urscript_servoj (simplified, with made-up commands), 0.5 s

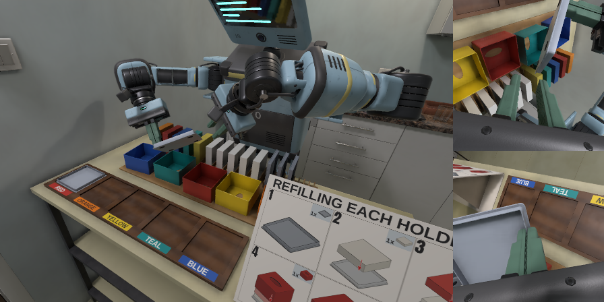R joints 117 56 -83 108 -79 57 21, 547 -166 1043, 31 59 -75, 56 -75 -36, 1. L joints 132 26 -94 85 138 -69 32, 492 -9 1110, -24 -62 -75, -29 -69 67, 22. Torso joints 416. Base. Camera 948 252 1339, -78 -38 -49, -47 88 5
right: servoj([2.0382, 0.9739, -1.4423, 1.8838, -1.3823, 0.9909, 0.3665])
right: rq_move(253)
left: servoj([2.3038, 0.4483, -1.6382, 1.4895, 2.4108, -1.2034, 0.5653])
left: rq_move(204)
set_torso([0.416])
set_base([0.000, 0.000, 0.0000])

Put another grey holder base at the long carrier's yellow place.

right: servoj([2.0924, 1.0050, -1.5250, 1.6736, -1.3547, 1.2062, 0.3114])
right: rq_move(255)
left: servoj([2.4250, 0.6347, -1.7795, 1.8569, 2.4406, -1.3111, 0.8541])
set_base([0.000, 0.000, 0.0001])
